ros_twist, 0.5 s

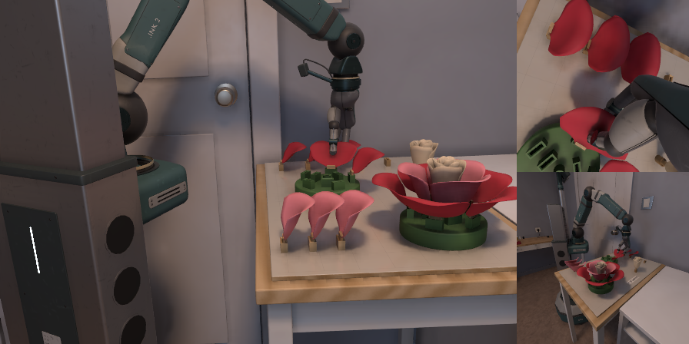R 357 -333 79, -60 -4 -80, 80 6 -60, 0, tips 15 34 124, 20 48 124, 4 48 123. Base. Camera -610 -664 329, 85 46 -27, 46 -88 -5

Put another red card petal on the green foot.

twist: {linear: {x: 0.024, y: 0.004, z: 0.015}, angular: {x: 0.00, y: 0.00, z: 0.00}}
gripper: {position: 0.028}
thumb: {thumb_x: -0.001, thumb_y: -0.027, thumb_z: 0.003}
index: {index_x: 0.000, index_y: 0.040, index_z: 0.002}
middle: {middle_x: 0.000, middle_y: 0.038, middle_z: 0.005}
cmd_vel: {linear: {x: 0.000, y: 0.000}, angular: {z: 0.000}}
